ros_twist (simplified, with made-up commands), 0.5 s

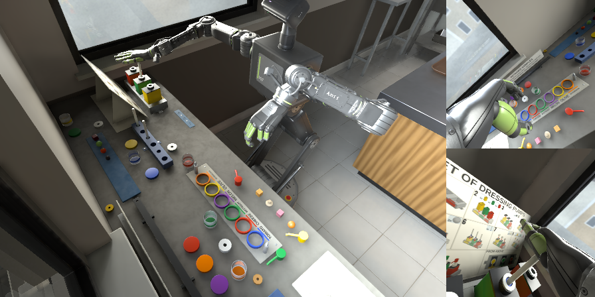R 543 -573 185, 39 -27 -88, 72 -50 47, 28, tips 56 104 75, 27 141 101, 4 154 102, -17 145 97, -40 123 85. L 423 330 347, -1 0 -100, -100 0 1, 58, tips 15 -11 124, 24 -83 125, 7 -83 125, -10 -40 66, -22 -39 60. Base. Camera 872 785 962, -38 -57 -73, -83 55 1

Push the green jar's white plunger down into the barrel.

right_twist: {linear: {x: 0.007, y: -0.013, z: -0.018}, angular: {x: 0.00, y: 0.00, z: 0.00}}
right_gripper: {position: 0.028}
right_thumb: {thumb_x: 0.000, thumb_y: 0.000, thumb_z: 0.000}
right_index: {index_x: 0.000, index_y: 0.000, index_z: 0.000}
right_middle: {middle_x: 0.000, middle_y: 0.000, middle_z: 0.000}
right_ring: {ring_x: 0.000, ring_y: 0.000, ring_z: 0.000}
right_little: {little_x: 0.000, little_y: 0.000, little_z: 0.000}
left_twist: {linear: {x: 0.000, y: 0.000, z: 0.000}, angular: {x: 0.00, y: 0.00, z: 0.00}}
left_gripper: {position: 0.058}
left_thumb: {thumb_x: 0.000, thumb_y: 0.000, thumb_z: 0.000}
left_index: {index_x: 0.000, index_y: 0.000, index_z: 0.000}
left_middle: {middle_x: 0.000, middle_y: 0.000, middle_z: 0.000}
left_ring: {ring_x: 0.000, ring_y: 0.000, ring_z: 0.000}
left_little: {little_x: 0.000, little_y: 0.000, little_z: 0.000}
cmd_vel: {linear: {x: 0.000, y: 0.000}, angular: {z: 0.000}}
